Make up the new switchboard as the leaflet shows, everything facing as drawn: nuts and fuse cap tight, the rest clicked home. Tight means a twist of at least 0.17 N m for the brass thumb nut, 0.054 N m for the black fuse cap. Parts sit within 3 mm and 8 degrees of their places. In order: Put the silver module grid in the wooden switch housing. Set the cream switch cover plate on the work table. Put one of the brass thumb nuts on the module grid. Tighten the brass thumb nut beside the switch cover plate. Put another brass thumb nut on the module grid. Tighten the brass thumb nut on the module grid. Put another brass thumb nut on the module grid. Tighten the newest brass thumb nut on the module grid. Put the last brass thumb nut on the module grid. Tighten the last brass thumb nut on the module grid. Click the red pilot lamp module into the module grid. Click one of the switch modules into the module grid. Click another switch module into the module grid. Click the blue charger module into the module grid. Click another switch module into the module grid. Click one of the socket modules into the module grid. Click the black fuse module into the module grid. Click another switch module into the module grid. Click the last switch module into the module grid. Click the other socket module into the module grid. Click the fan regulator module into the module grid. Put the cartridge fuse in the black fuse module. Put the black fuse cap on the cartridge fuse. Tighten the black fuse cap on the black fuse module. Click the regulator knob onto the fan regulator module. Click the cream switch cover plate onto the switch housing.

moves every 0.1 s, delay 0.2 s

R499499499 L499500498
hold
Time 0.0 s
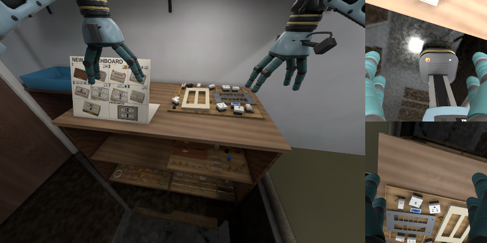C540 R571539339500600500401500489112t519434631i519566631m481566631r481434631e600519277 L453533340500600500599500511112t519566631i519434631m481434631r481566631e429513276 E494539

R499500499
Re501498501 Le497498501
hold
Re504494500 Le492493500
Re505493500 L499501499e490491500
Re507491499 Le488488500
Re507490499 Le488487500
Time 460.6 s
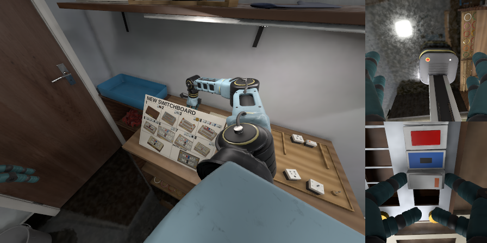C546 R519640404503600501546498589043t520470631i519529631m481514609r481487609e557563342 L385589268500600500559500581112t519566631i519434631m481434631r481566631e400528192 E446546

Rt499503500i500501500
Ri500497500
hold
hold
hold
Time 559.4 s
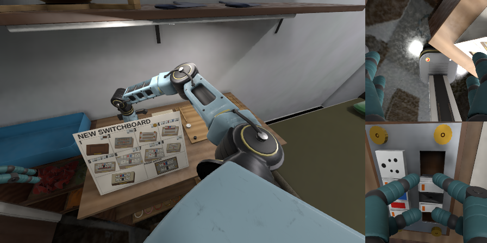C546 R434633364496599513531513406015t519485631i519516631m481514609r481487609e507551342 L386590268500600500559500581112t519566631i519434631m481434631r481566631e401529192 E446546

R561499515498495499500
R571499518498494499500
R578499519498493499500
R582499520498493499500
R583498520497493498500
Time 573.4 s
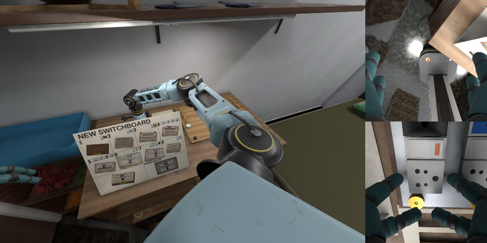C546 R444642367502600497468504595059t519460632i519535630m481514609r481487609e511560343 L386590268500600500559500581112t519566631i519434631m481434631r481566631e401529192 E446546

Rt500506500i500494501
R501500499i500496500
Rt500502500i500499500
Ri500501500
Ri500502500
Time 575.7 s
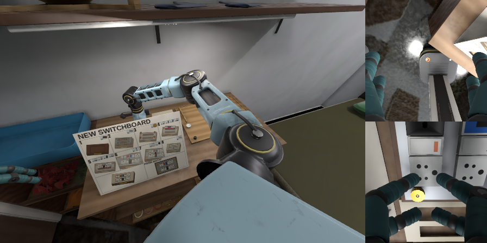C546 R444637367500600499469501595018t519484631i519519631m481514609r481487609e514557344 L386590268500600500559500581112t519566631i519434631m481434631r481566631e401529192 E446546

Ri500499500
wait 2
R500502499
R500506499
R501508499
R501507499
R501506499
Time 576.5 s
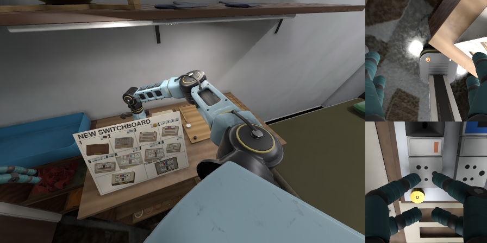C546 R444638367500600499469501595014t519485631i519515631m481514609r481487609e513558344 L386590268500600500559500581112t519566631i519434631m481434631r481566631e401529192 E446546

R501506498
R501506498
R501507499501500500500
R501507499503500501500t500499500e497499500
R501507499505500501500t500498500i500500501
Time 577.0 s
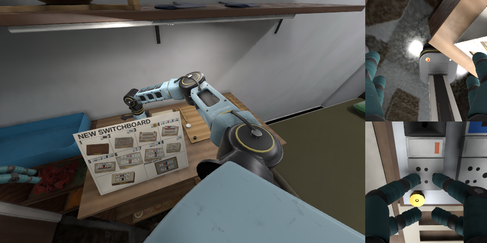C546 R444640367499600500469500595014t519486631i519516631m481514609r481487609e513559344 L385590268500600500559500581112t519566631i519434631m481434631r481566631e400529193 E446546

Rt500497501i500499501
R500507500502500500500t500496502
R500507500496500498500t500495503i500499501
R500507501492500496500
R500507500492500496500
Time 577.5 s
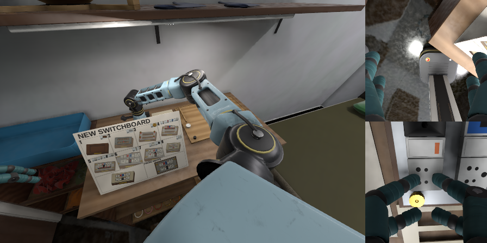C546 R444640368497600503469496595014t518485630i519515631m481514609r481487609e513557345 L385590268500600500559500581112t519566631i519434631m481434631r481566631e400529194 E446546

R501507499t501500500i500502500
Rt501501499i500504500
Rt501503499i500506501
Rt501503499i500507502
hold
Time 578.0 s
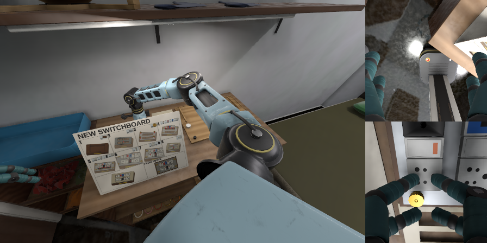C546 R444640368500600496469504595014t519484631i519514630m481514609r481487609e511559344 L385590268500600500559500581112t519566631i519434631m481434631r481566631e400529193 E446546

Rt501501500i500504503
hold
R501500499
R502490498
R512483500500505499500t499498501i500501502
R528478503500515499500
R549480507500527500500
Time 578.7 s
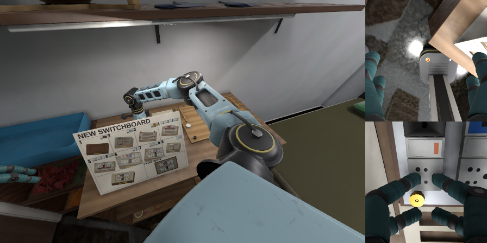C546 R444639367500600496469504595013t520486631i519515631m481514609r481487609e511558344 L385590268500600500559500581112t519566631i519434631m481434631r481566631e400529193 E446546

R567487509500537500500i500499499
R577494511500544500500
R581498512500547500500
R581499512500548499500
R581499512499548499500
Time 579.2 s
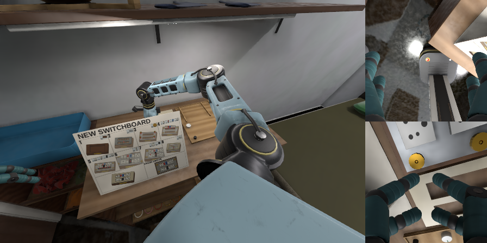C546 R462633370499600497504503600015t519484631i519516631m481514609r481487609e531554347 L386590268500600500559500581112t519566631i519434631m481434631r481566631e401528192 E446546

R580499512499549499500
R579499513500549499500
R579499513500549499500
R578499513500549499500
R578499512500549499500
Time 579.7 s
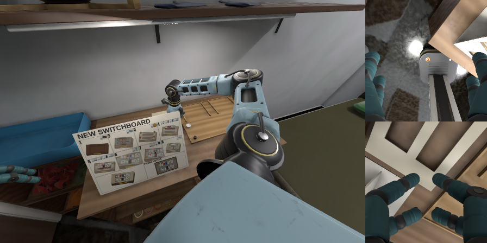C546 R493633376497600498564504577015t519484631i519516631m481514609r481487609e560556341 L385590268500600500559500581112t519566631i519434631m481434631r481566631e400529192 E446546

R578499511500548498500e541509468
R578499510500548498500e537509468
R577500509499548498500e532511468
R578500508499548498500e528509469
R577500508499548499500
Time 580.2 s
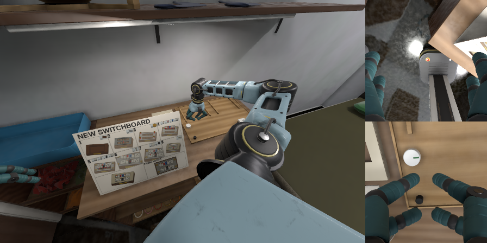C546 R524633381497600500598503521015t519484631i519516631m481514609r481487609e579559329 L385590268500600500559500581112t519566631i519434631m481434631r481566631e400529192 E446546

R578499508500548499500
R578499508500548498500
R579498509500548498500e512503482
R579499510500548498500e508504487
R580499511500548499500e504505494
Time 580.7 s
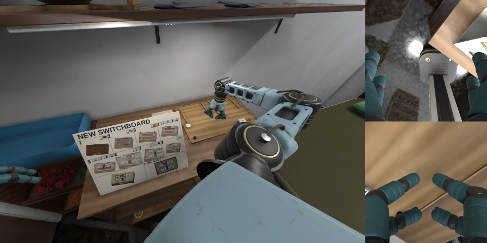C546 R554633385497600500590502457015t519484631i519516631m481514609r481487609e588562317 L385590268500600500559500581112t519566631i519434631m481434631r481566631e400529193 E446546

R580499511499548499500e500501499
R576501510499545499500e496501505
R568504509500540498500e493502511
R551510507500531498500
R532517505
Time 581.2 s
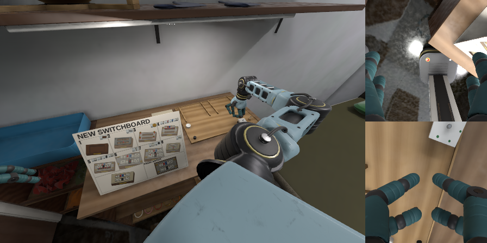C546 R585633389498600499545500411015t519484631i519516631m481514609r481487609e590563314 L385590268500600500559500581112t519566631i519434631m481434631r481566631e400529193 E446546

R515518502501509499500
R506512501501503499500
R501505500
hold
hold
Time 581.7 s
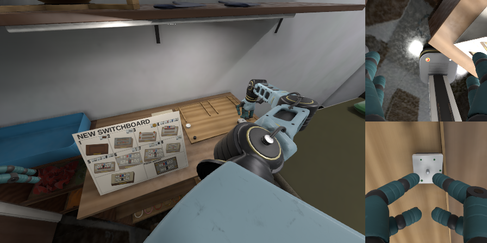C546 R599639391499600499519500402015t519484631i519516631m481514609r481487609e587564318 L385590268500600500559500581112t519566631i519434631m481434631r481566631e400529192 E446546

hold
Rt500484500i500510500
hold
Rt500484499i500510500
Ri500511500
Ri500510500
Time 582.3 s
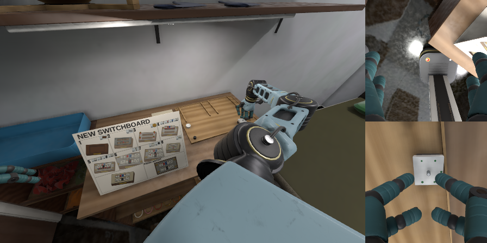C546 R599639392500600500519500402035t519471632i519523631m481514609r481487609e587564318 L385590268500600500559500581112t519566631i519434631m481434631r481566631e400529193 E446546

hold
hold
hold
hold
R499508496
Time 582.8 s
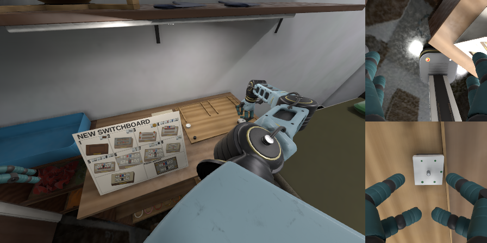C546 R599639392500600500519500402051t519466631i519533631m481514609r481487609e587564318 L385590268500600500559500581112t519566631i519434631m481434631r481566631e400529193 E446546

R498516495500499499500
R499520495
R499518497
R500514498
R500510498
hold
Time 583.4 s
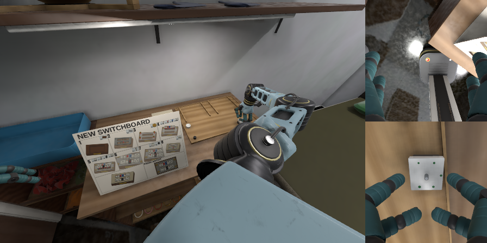C546 R598645391501600500519499402051t519466631i519534631m481514609r481487609e586566319 L385590268500600500559500581112t519566631i519434631m481434631r481566631e400529193 E446546

R500502499501500500500
hold
hold
hold
Rt500506500i500495500
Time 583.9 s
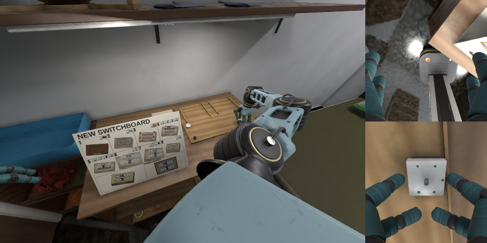C546 R598648391501600500519500402051t519466631i519534631m481514609r481487609e586566319 L385590268500600500559500581112t519566631i519434631m481434631r481566631e400529193 E446546

hold
Ri500495500
hold
Ri500496500
Rt500502501i500495500
Ri500494499
Rt500503501i500493499
Ri500492499
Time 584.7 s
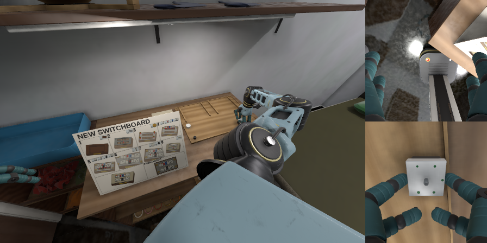C546 R598648391501600500519500402042t519471632i519529631m481514609r481487609e586566319 L385590268500600500559500581112t519566631i519434631m481434631r481566631e400529193 E446546

Rt499504499i500492498
hold
hold
R500491498
R499482498
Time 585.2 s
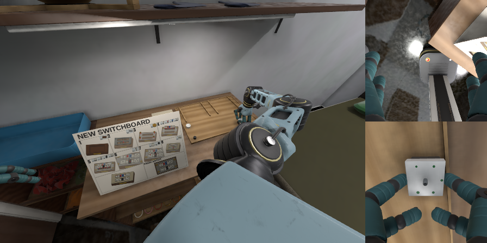C546 R598648391501600500519500402041t518471632i519528631m481514609r481487609e586566319 L385590268500600500559500581112t519566631i519434631m481434631r481566631e400529193 E446546

R492474497e508495490
R485472495
R480478494
R480486494
R485493496
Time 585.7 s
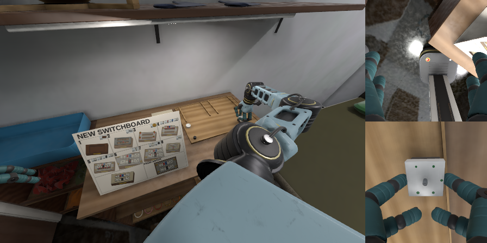C546 R595640390501600501519500402041t518471632i519528631m481514609r481487609e588564316 L385590268500600500559500581112t519566631i519434631m481434631r481566631e400529193 E446546

hold
hold
hold
hold
B500500505
B499500518
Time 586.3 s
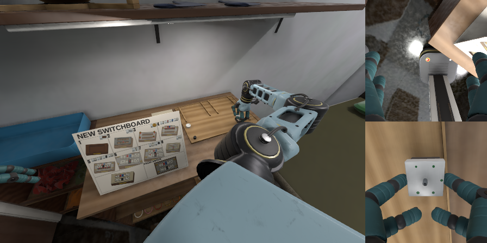C546 R591638389501600500519500402041t518471632i519528631m481514609r481487609e590563314 L385590268500600500559500581112t519566631i519434631m481434631r481566631e400529193 E446546

B499500536
B498500552
B498500561
B498500562
B498499556
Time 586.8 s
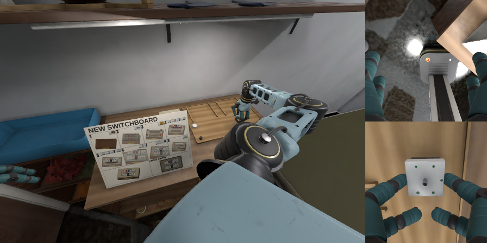C546 R591638389500600500519500402041t518471632i519528631m481514609r481487609e589563314 L385590268500600500559500581112t519566631i519434631m481434631r481566631e400529192 E446546

B498499542
B499500524
hold
hold
hold
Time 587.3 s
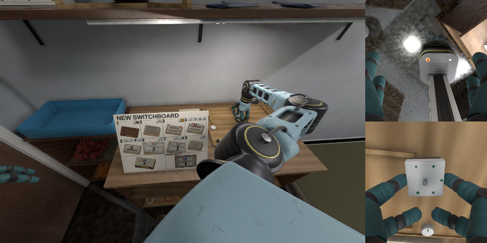C546 R591638389501600500519500402041t518471632i519528631m481514609r481487609e590563315 L385590268500600500559500581112t519566631i519434631m481434631r481566631e400529193 E446546

hold
R499489498500499500500
R495479497500497500500
R482471495500489500500
R466470493500480500500
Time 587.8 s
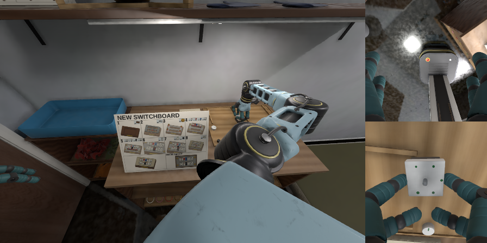C546 R591637389501600500520500402041t518471632i519528631m481514609r481487609e590563314 L385590268500600500559500581112t519566631i519434631m481434631r481566631e400529193 E446546

R449477490500469500500e503496496
R436485487500461500500e501497499
R427492486500455500500e498500503
R424496486500453501500
R423497486500452501500
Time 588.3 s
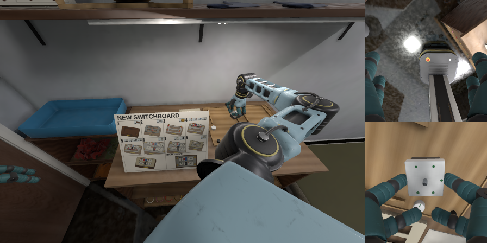C546 R577628387501600501546500411041t518471632i519528631m481514609r481487609e591561312 L385590268500600500559500581112t519566631i519434631m481434631r481566631e400529193 E446546

R423497487500451501500
R424497487500451501500
R424497488500451501500e479498528
R425498489499452501500e475498531
R425497490499452501500e470498533
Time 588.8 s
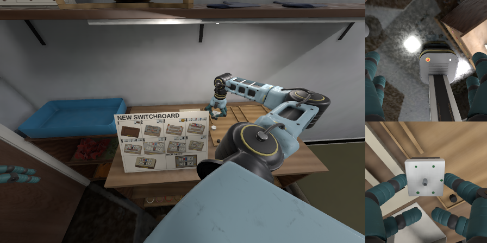C546 R548627382501600502591500458041t518471632i519528631m481514609r481487609e588559317 L385590268500600500559500581112t519566631i519434631m481434631r481566631e400529193 E446546

R425497491499452501500
R426497493500452501500
R425497494500452502500
R425497495500452502500
R424497495500452502500
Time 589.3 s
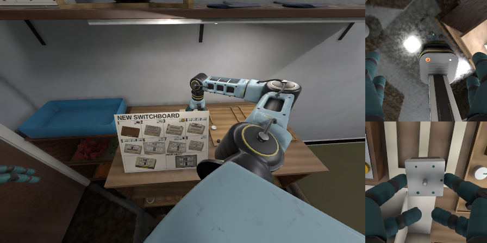C546 R518626379500600501597500522041t518471632i519528631m481514609r481487609e577558330 L385590268500600500559500581112t519566631i519434631m481434631r481566631e400529193 E446546

R424497496500452501500
R423497497500452501500
R422496498500452501500
R421497498500452501500
R423497498500453501500e425497509 Le500501503
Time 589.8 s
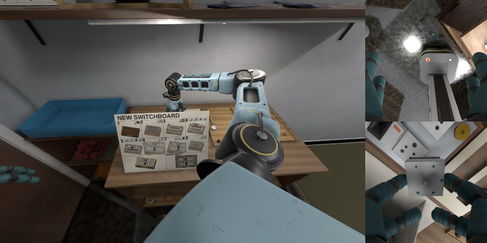C546 R488626378499600499563502577041t518471632i519528631m481514609r481487609e555555343 L385590268500600500559500581112t519566631i519434631m481434631r481566631e400529192 E446546

R430501498500458502500e430499503
R441506499500465502500
R460513499501477501500
R479518499
R492515500501495501500
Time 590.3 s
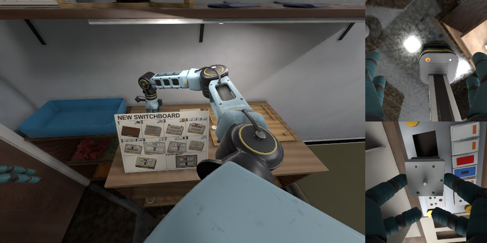C546 R458626378499600497503503600041t518471632i519528631m481514609r481487609e524555346 L386590268500600500559500581112t519566631i519434631m481434631r481566631e401528192 E446546

R499509500
hold
hold
hold
R501506501
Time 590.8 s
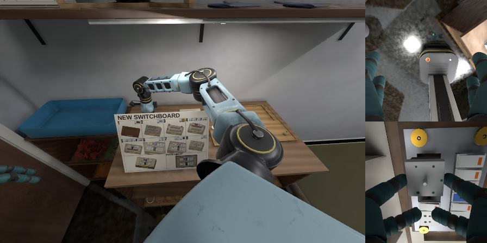C546 R454631378499600497496503600041t518471632i519528631m481514609r481487609e521556346 L386590268500600500559500581112t519566631i519434631m481434631r481566631e401528192 E446546

R501511503
R501515503
R501513501
R501508500
R501504499
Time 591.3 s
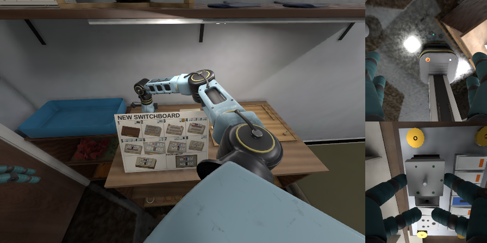C546 R454634379499600497496503600041t518471632i519528631m481514609r481487609e521558346 L386590268500600500559500581112t519566631i519434631m481434631r481566631e401528192 E446546

hold
hold
hold
R499499498500500496500
R498499498501500492500
R497499498501500490500
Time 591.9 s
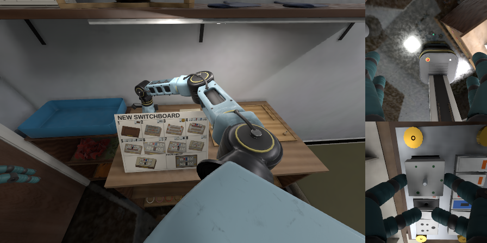C546 R454636379499600497496503600041t518471632i519528631m481514609r481487609e520559345 L386590268500600500559500581112t519566631i519434631m481434631r481566631e401528192 E446546

R497500498501500490500
R498501498501500493500
R500503498
R500503499500500498500
hold
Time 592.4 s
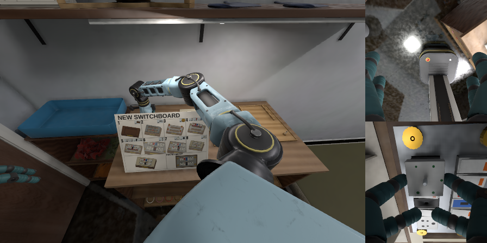C546 R453637379510599498496503600041t518471632i519528631m481514609r481487609e513560343 L386590268500600500559500581112t519566631i519434631m481434631r481566631e401528192 E446546

R499502499
R499502498
R501503498501500503500
R503504499500500506500
R505505499500500509500
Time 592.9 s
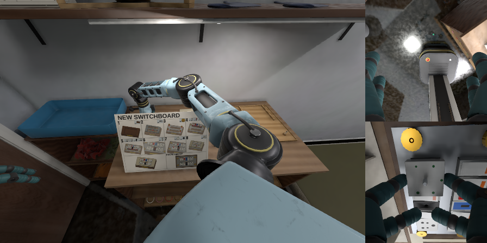C546 R453638379512599498497503600041t518471632i519528631m481514609r481487609e510561343 L386590268500600500559500581112t519566631i519434631m481434631r481566631e401528192 E446546

R505505499499500510500
R504505499500500508500
R502504499500500506500
hold
hold
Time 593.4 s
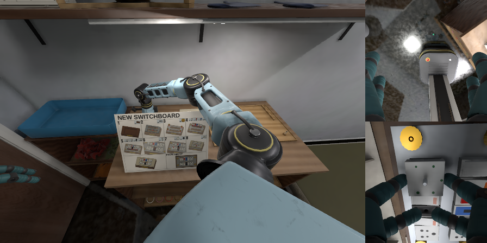C546 R454640379501600498496502600041t518471632i519528631m481514609r481487609e517561345 L386590268500600500559500581112t519566631i519434631m481434631r481566631e401528192 E446546

hold
hold
Rt500492500i500507500
Rt500489499i500511499
Rt500486499i500512500
R501499498t500496500i500505500
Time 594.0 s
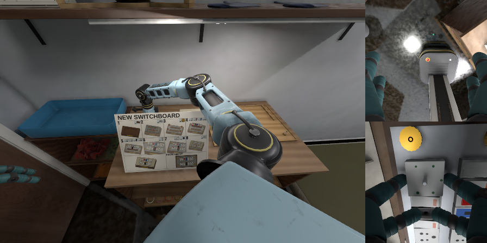C546 R454641379499600497496502600045t518468632i519529631m481514609r481487609e518561345 L386590268500600500559500581112t519566631i519434631m481434631r481566631e401528192 E446546

Rt501504500i500499501
Rt501508500i500496501
Ri500494501
Ri500497500
R501499499t500502500
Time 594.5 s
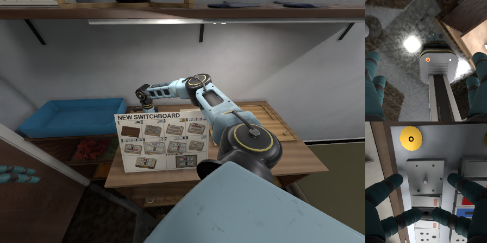C546 R454641379499600498496502600053t518465631i519534631m481514609r481487609e519561345 L386590268500600500559500581112t519566631i519434631m481434631r481566631e401528192 E446546

Ri500501500
hold
Ri500501500
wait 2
R500493498
R501487498
R501484498501499499500
R501486498503498499500
